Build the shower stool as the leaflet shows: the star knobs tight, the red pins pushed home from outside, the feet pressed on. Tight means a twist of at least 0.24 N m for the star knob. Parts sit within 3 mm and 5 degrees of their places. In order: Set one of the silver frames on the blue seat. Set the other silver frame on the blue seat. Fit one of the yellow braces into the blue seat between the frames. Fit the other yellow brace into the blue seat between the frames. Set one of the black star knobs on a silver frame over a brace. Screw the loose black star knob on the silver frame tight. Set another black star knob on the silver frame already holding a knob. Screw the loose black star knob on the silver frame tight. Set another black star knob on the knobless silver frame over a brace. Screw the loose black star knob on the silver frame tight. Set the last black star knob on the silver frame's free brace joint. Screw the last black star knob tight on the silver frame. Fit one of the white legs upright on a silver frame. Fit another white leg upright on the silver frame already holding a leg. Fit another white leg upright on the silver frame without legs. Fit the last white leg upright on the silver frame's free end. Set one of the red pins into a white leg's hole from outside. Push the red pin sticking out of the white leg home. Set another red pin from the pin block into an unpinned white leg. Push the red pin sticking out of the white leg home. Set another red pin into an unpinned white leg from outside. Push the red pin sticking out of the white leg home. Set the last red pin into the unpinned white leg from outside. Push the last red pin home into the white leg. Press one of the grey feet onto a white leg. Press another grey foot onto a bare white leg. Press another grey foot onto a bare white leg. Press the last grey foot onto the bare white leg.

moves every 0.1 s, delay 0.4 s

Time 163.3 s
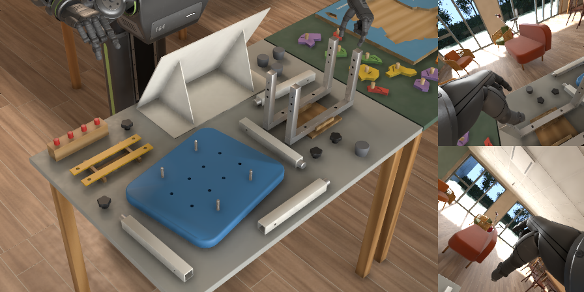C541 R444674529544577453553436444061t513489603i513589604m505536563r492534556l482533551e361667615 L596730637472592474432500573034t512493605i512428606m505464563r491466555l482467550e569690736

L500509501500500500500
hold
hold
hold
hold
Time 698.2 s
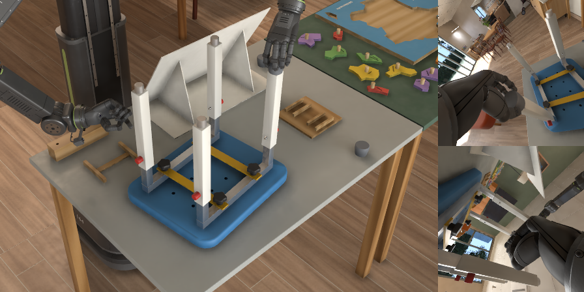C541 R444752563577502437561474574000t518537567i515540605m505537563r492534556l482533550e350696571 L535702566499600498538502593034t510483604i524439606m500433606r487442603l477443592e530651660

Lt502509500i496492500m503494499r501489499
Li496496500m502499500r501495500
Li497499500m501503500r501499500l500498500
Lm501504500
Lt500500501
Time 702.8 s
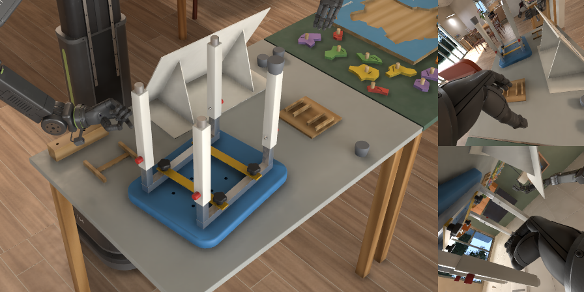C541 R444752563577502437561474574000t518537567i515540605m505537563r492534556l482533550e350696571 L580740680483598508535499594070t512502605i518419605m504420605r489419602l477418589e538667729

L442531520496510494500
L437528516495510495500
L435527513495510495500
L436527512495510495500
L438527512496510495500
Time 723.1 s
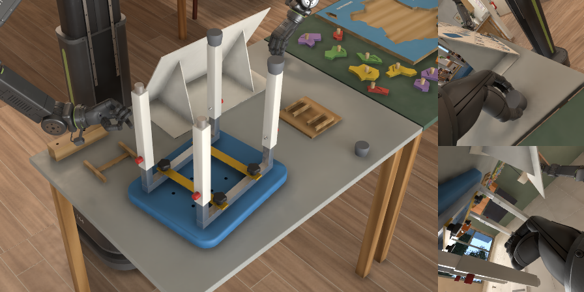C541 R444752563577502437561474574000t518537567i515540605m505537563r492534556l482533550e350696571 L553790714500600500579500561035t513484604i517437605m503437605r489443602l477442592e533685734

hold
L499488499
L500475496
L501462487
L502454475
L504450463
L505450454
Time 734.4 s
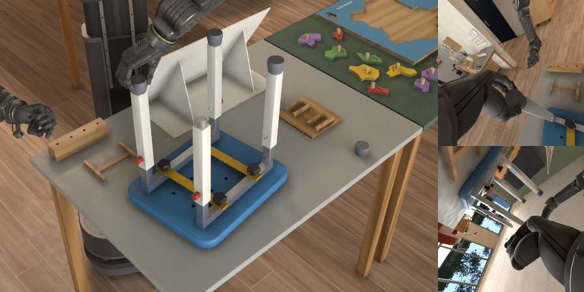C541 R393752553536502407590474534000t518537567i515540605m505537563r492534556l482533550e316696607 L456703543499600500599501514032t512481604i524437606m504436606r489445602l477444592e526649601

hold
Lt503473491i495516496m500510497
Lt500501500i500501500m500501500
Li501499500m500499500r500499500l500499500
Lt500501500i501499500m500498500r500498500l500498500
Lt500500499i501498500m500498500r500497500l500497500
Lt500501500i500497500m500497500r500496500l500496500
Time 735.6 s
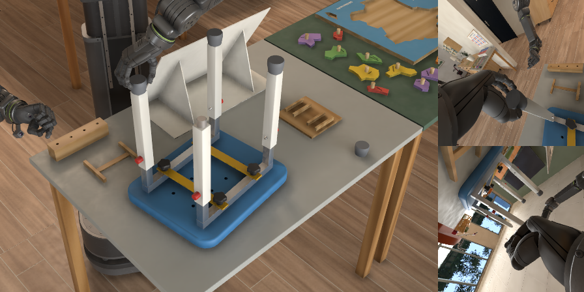C541 R393752553536502407590474534000t518537567i515540605m505537563r492534556l482533550e316696607 L456702543499600500599501514040t511485604i524434606m504432606r489441602l477439592e526648601

Li499501500
hold
hold
L501489501t500505500i499495500m500495500r501495500l500496499
L504478502t500508500i499492500m500492500r501492500l500493497
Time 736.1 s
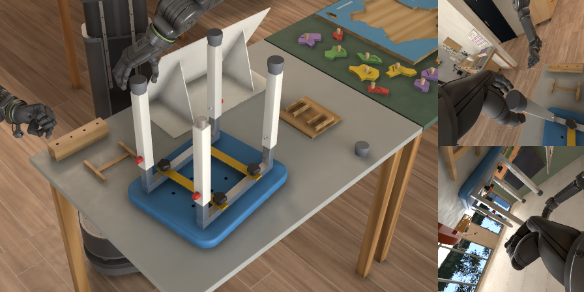C541 R393752553536502407590474534000t518537567i515540605m505537563r492534556l482533550e316696607 L456702543499600500599501514055t513494604i518427605m503427605r489427602l477425592e526648601

L515469506499497503500r500493500
L529468512497494505500
L546476518495490508500
L559485522493488511500
L566492524492487512500
L568495525492486512500
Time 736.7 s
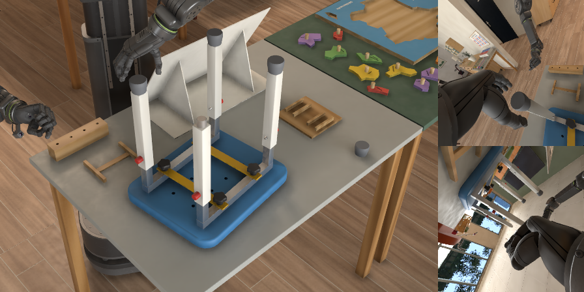C541 R393752553536502407590474534000t518537567i515540605m505537563r492534556l482533550e316696607 L459695544498600499599502516069t513501604i517420605m503420605r490420602l478421590e527646603

L568496525493486512500
L568496525493485512500
L568496525493485512500
L568496525493485512500
L568497525492486512500
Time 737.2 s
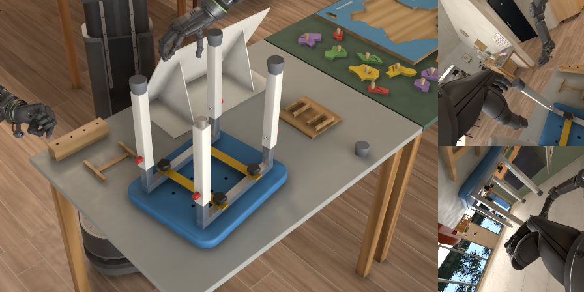C541 R394752553536502407590474534000t518537567i515540605m505537563r492534556l482533550e316696607 L483689553483598486593520532070t513502604i517420605m503420605r489419602l478421590e547649625

L568497524492486512500
L567497524492486512500
L566497524493486512500
L566496525493485512500
L566496525493485512500
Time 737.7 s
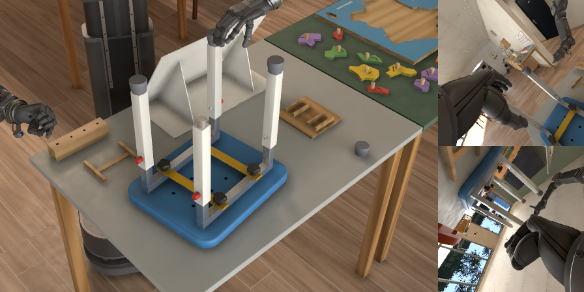C541 R394752553536502407590474534000t518537567i515540605m505537563r492534556l482533550e316696607 L511687563471591470578541547070t513502604i517420605m503420605r489419602l478421590e557660654

L566496525492485512500
L565497525492485512500e494507525
L563502523494484512500e494508521
L560508522496482511500e494508518
L552516518500480509500e494506518
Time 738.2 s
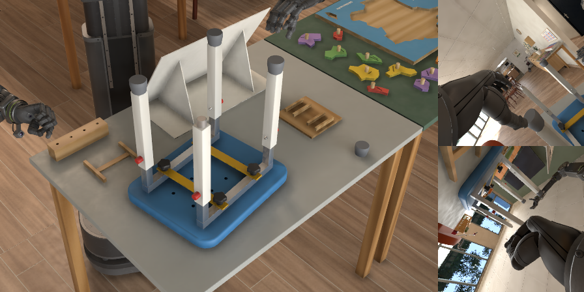C541 R394752553536502407590474534000t518537567i515540605m505537563r492534556l482533550e316696607 L540686572463580453558559556070t513502604i517420605m503420605r489419602l478421590e557665675

L544523515503479508500
L534530511506478506500
L527534509508478505500
L521536507510478504500
L517538505511479504500
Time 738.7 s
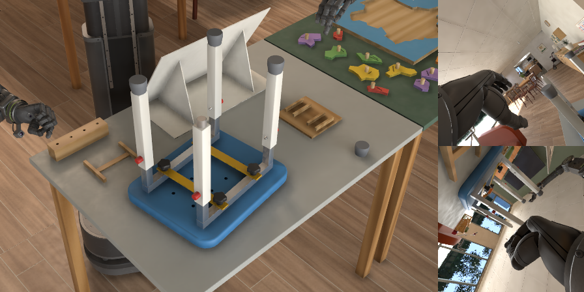C541 R394752553536502407590474534000t518537567i515540605m505537563r492534556l482533550e316696607 L565688581465571439532571563070t513502604i517420605m503420605r489419602l478421590e554668685

L515539504512479503500
L515539504512479503500
L515539504512479503500
L515538504512479503500
L514539503512479504500
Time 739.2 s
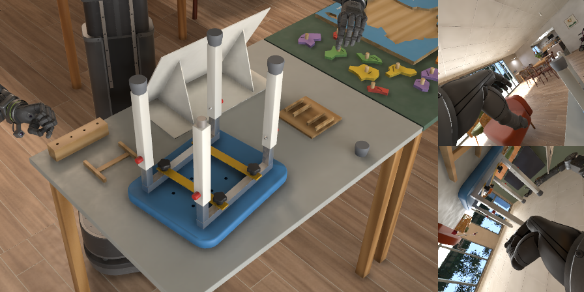C541 R394752553536502407590474534000t518537567i515540605m505537563r492534556l482533550e316696607 L576702584477575438507564576070t513502604i517420605m503420605r489419602l478421590e553668690

L515539503512479503500
L515539503512479503500
L515538503512479503500
L514536502511481503500
L513533502510482503500
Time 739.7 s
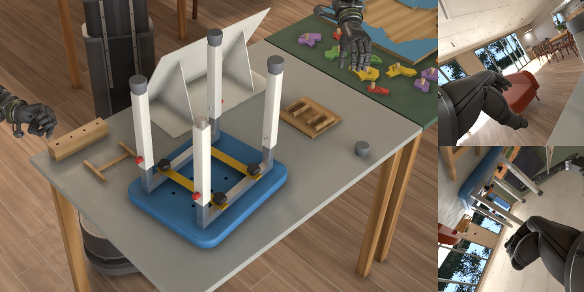C541 R394752553536502407590474534000t518537567i515540605m505537563r492534556l482533550e316696607 L583719585490585448478549584070t513502604i517420605m503420605r489419602l478421590e553667689

L512533502510483503500
L513536502511481503500
L514539503512480503500
L515541504512479503500
L515540504512479503500e500527477
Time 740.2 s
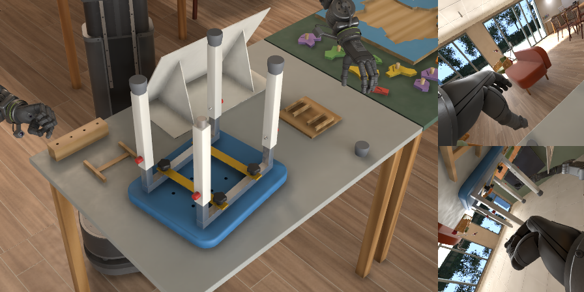C541 R394752553536502407590474534000t518537567i515540605m505537563r492534556l482533550e316696607 L590735587499592461452534581070t513502604i517420605m503420605r489419602l478421590e555665681

L515540503512479504500e499531477
L516541503513479504500
L516541503513479504500
L515542502512480503500
L514543501511482502500
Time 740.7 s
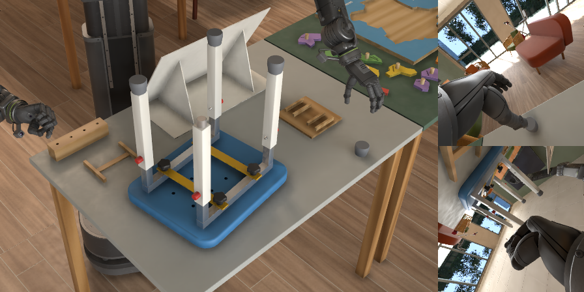C541 R394752553536502407590474534000t518537567i515540605m505537563r492534556l482533550e316696607 L597752588503597477429518568070t513502604i517420605m503420605r489419602l478421590e557671672

L511541501508486501500
L507535500505491501500
L503525500
hold
hold
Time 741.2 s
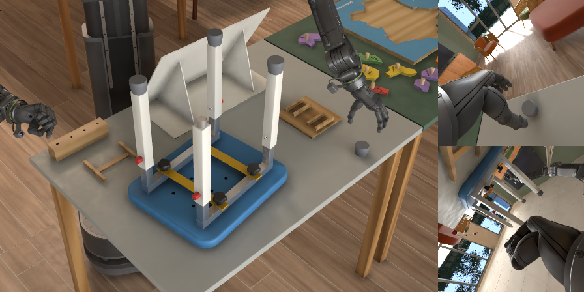C541 R394752553536502407590474534000t518537567i515540605m505537563r492534556l482533550e316696607 L603770590500600495411502545070t513502604i517420605m503420605r489419602l478421590e555686660

hold
hold
hold
hold
L499499500
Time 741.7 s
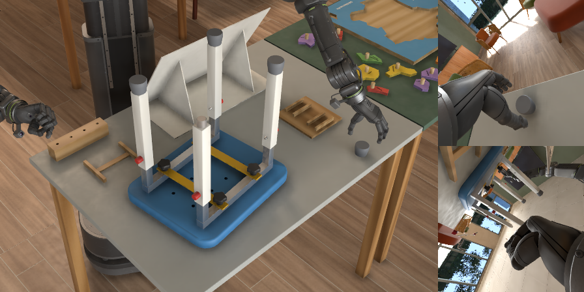C541 R394752553536502407590474534000t518537567i515540605m505537563r492534556l482533550e316696607 L605781590499600500408500538070t513502604i517420605m503420605r489419602l478421590e552694652

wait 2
L498503499500500499500t500493500i500507500m500505500r500506500l499506502
L498508499
L497512500t500493500i500506500m500505500r500506500
L498513501t500493500i500506500m500505500r500506500l500502499
L498514500t500494500i500506500m500505500r500506500
L499513500t500494500i500506500m500505500r500505500
L499512500t500495500i500505500m500505500r500505500l499502499
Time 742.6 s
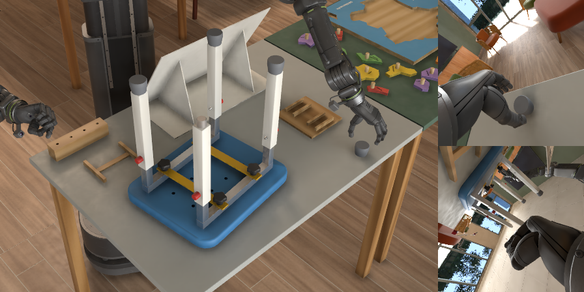C541 R394752553536502407590474534000t518537567i515540605m505537563r492534556l482533550e316696607 L605782589500600500408500538059t513496604i517426605m503424605r489424602l477429593e551695652

L500509501t500496500i500505500m500505500r500505500l500505500
Lt500496500i501505500m500505500r500505500l500506500
L500502501t500496500i501505500m500505500r500505500l500506500
Lt500501500i500499500m500505500r500505500l500505500
Lm500505500r500505500l500505500
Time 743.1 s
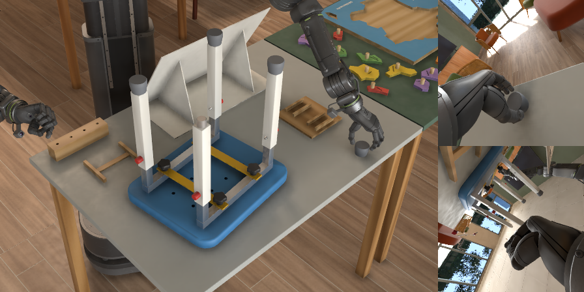C541 R394752553536502407590474534000t518537567i515540605m505537563r492534556l482533550e316696607 L604788589500600500408500538043t513488604i517434605m503431605r489432602l477432591e548699649

Lt500499500i499500500m501500500r500504500l500502500
Lt500491499i500505499m500500499
Lt501485498i500508499m500501499
Lt500488498i500506499m500503499
Lt501488498i500507499m500504499
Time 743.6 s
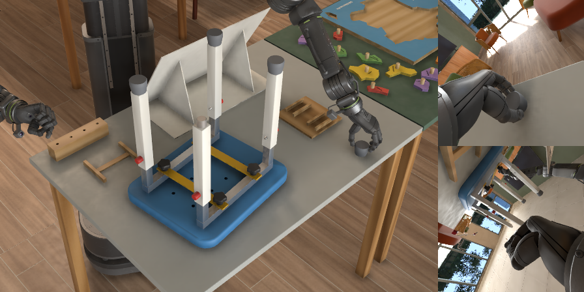C541 R394752553536502407590474534000t518537567i515540605m505537563r492534556l482533550e316696607 L605789589500600500408500538039t513488604i518435605m503438605r489440602l477440592e548700647

L499499501
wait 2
L499488500
L497476499500501500500
L491462493500505503500
L483454486499510506500
L474450478499515509500t501487498i499508499m500505499
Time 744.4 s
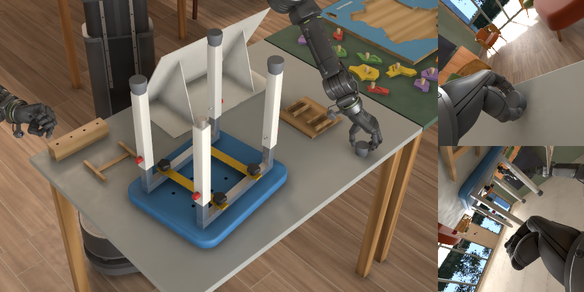C541 R394752553536502407590474534000t518537567i515540605m505537563r492534556l482533550e316696607 L604789589500600500408500538035t513484604i518437605m503436605r489442602l477440592e548700648

L468450472498519511500t501486498i499509499
L464450468498521512500t501484497i499510499m500506499
L463451467498521513500i500510498
L463451467498521513500t501482496i500512498m501508499r500502500l500502500
L463451467498522513500e502487492
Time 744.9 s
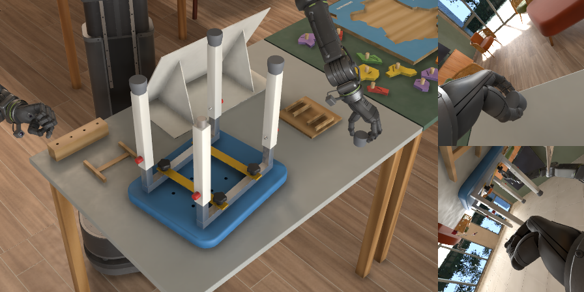C541 R394752553536502407590474534000t518537567i515540605m505537563r492534556l482533550e316696607 L601777586497600500410497544035t513484604i518437605m503436605r489442602l477440592e553691654

L462450467498522513500e501489487
L462450467498522513500
L462451466498522514500
L462451466498522513500
L461451466498521513500
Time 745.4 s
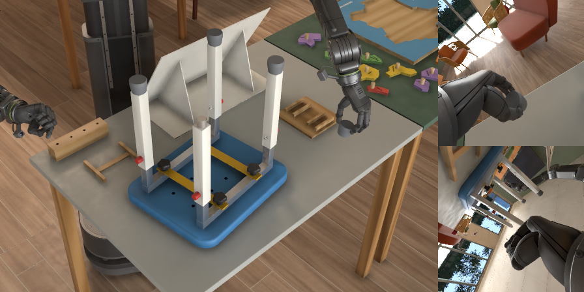C541 R394752553536502407590474534000t518537567i515540605m505537563r492534556l482533550e316696607 L586757572480598501428485568034t513484604i518437605m503437606r489443602l477441592e555683655

L460452466498521511500
L458454467497520509500
L455456468496520506500
L452459469496519503500
L449461470495519500500
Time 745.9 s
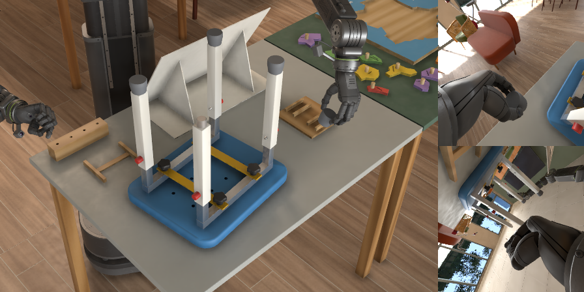C541 R394752553536502407590474534000t518537567i515540605m505537563r492534556l482533550e316696607 L569734557462592508460476588034t513484604i518438606m503437606r489444602l477442592e554681645

L446465471494518496500e488491472
L443467472493517493500t502485497i499510498m500506498e488490474
L441470473492515491500t502488498i499508498e488489474
L440471473491515490500
L440472474491515489500t500487498
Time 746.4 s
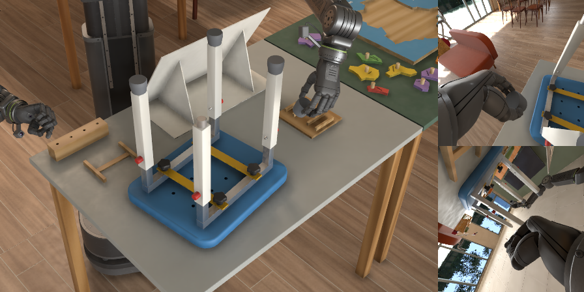C541 R394752553536502407590474534000t518537567i515540605m505537563r492534556l482533550e316696607 L550716542458589516489478597034t513484604i518438606m503437606r489444602l477442592e550679631

L439472474491515488500m501505499
L439472474491515488500e478481468
L440472474490515489500e476479468
L442474475491514489500
L445477477491513490500t501484497
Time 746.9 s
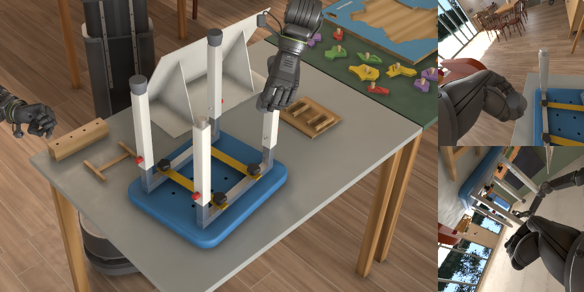C541 R393752553536502407590474534000t518537567i515540605m505537563r492534556l482533550e316696607 L526704530474596514510489599035t514485605i517438605m503438605r489444602l477442592e545675620

L453486481492511491500t501486498m500505499
L463497485494509493500
L478508491496506496500
L490514497
L498512500
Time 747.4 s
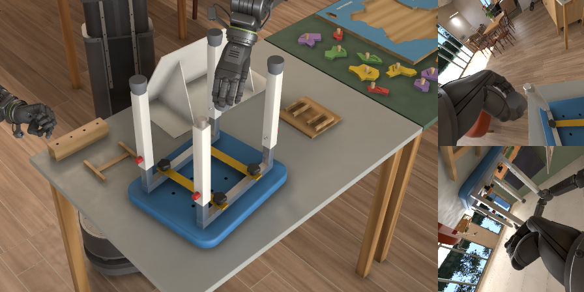C541 R393752553536502407590474534000t518537567i515540605m505537563r492534556l482533550e316696607 L504694519491599506528497596035t513485605i517438605m504437606r489444602l477442592e534668606

L500507502
hold
hold
hold
hold
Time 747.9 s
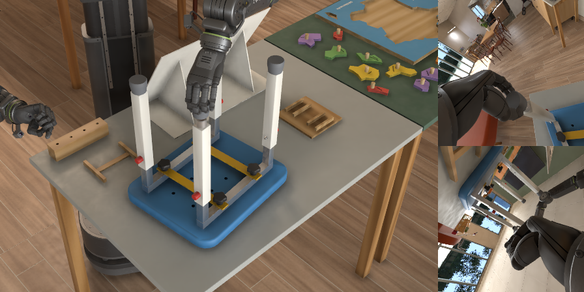C541 R393752553536502407590474534000t518537567i515540605m505537563r492534556l482533550e316696607 L492695513500600500538500592035t513485605i517438605m503437606r489444602l477442592e529668602

hold
hold
L502499502
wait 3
L501502502500500499500
L501505502500500498500
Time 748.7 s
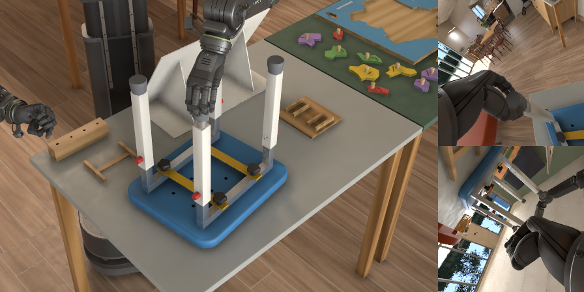C541 R393752553536502407590474534000t518537567i515540605m505537563r492534556l482533550e316696607 L492696513500600500538501593035t513485605i517438605m503437606r489444602l477442592e529669602

L501506501
L501506501
L501505501
L500505502
Lt500487497i500508499
